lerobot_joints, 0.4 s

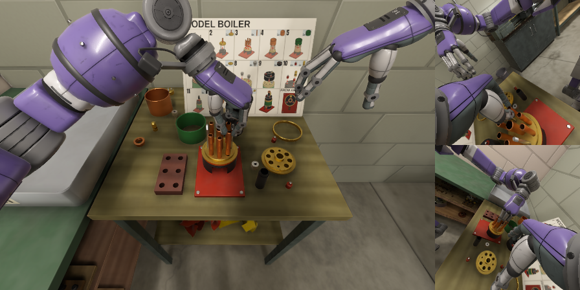R joints 117 64 -61 103 115 -84 -32, 472 -216 223, 0 0 -100, 26 96 0, 96, tips 15 -12 123, 21 106 124, 4 106 125, -13 107 122. L joints 105 24 -58 95 100 -85 -37, 468 -25 146, -1 -2 -100, 26 97 -2, 0, tips 15 -37 125, 16 -59 126, 7 -45 64, -10 -42 57. Torso joints 354. Base. Head 0 48. Camera 187 0 411, 67 0 -74, 0 -100 0
{"right_j1.pos": 116.9, "right_j2.pos": 64.3, "right_j3.pos": -61.1, "right_j4.pos": 103.0, "right_j5.pos": 114.5, "right_j6.pos": -83.6, "right_j7.pos": -32.3, "right_grip.pos": 100, "right_thumb_x.pos": 14.9, "right_thumb_y.pos": -12.0, "right_thumb_z.pos": 123.1, "right_index_x.pos": 21.1, "right_index_y.pos": 105.6, "right_index_z.pos": 124.2, "right_middle_x.pos": 3.9, "right_middle_y.pos": 106.3, "right_middle_z.pos": 125.3, "right_ring_x.pos": -12.5, "right_ring_y.pos": 106.7, "right_ring_z.pos": 121.6, "left_j1.pos": 104.8, "left_j2.pos": 24.2, "left_j3.pos": -58.5, "left_j4.pos": 94.7, "left_j5.pos": 99.8, "left_j6.pos": -85.0, "left_j7.pos": -37.5, "left_grip.pos": 0, "left_thumb_x.pos": 15.4, "left_thumb_y.pos": -36.8, "left_thumb_z.pos": 124.6, "left_index_x.pos": 16.0, "left_index_y.pos": -59.0, "left_index_z.pos": 125.6, "left_middle_x.pos": 6.8, "left_middle_y.pos": -44.7, "left_middle_z.pos": 63.8, "left_ring_x.pos": -9.9, "left_ring_y.pos": -42.2, "left_ring_z.pos": 56.6, "t1.pos": 353.6, "forward.pos": 0.0, "left.pos": 0.0, "turn_left.pos": 0.0, "pan.pos": -0.1, "tilt.pos": 48.0}

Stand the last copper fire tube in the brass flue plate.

{"right_j1.pos": 116.9, "right_j2.pos": 64.3, "right_j3.pos": -61.1, "right_j4.pos": 103.0, "right_j5.pos": 114.5, "right_j6.pos": -83.6, "right_j7.pos": -32.3, "right_grip.pos": 100, "right_thumb_x.pos": 14.9, "right_thumb_y.pos": -12.0, "right_thumb_z.pos": 123.1, "right_index_x.pos": 21.1, "right_index_y.pos": 105.6, "right_index_z.pos": 124.2, "right_middle_x.pos": 3.9, "right_middle_y.pos": 106.3, "right_middle_z.pos": 125.3, "right_ring_x.pos": -12.6, "right_ring_y.pos": 106.7, "right_ring_z.pos": 121.6, "left_j1.pos": 103.7, "left_j2.pos": 24.5, "left_j3.pos": -58.8, "left_j4.pos": 94.9, "left_j5.pos": 99.1, "left_j6.pos": -84.4, "left_j7.pos": -38.1, "left_grip.pos": 0, "left_thumb_x.pos": 16.0, "left_thumb_y.pos": -44.8, "left_thumb_z.pos": 122.2, "left_index_x.pos": 17.5, "left_index_y.pos": -51.8, "left_index_z.pos": 123.1, "left_middle_x.pos": 6.8, "left_middle_y.pos": -44.7, "left_middle_z.pos": 63.7, "left_ring_x.pos": -9.9, "left_ring_y.pos": -41.8, "left_ring_z.pos": 56.8, "t1.pos": 353.7, "forward.pos": 0.0, "left.pos": 0.0, "turn_left.pos": 0.0, "pan.pos": -0.1, "tilt.pos": 48.0}
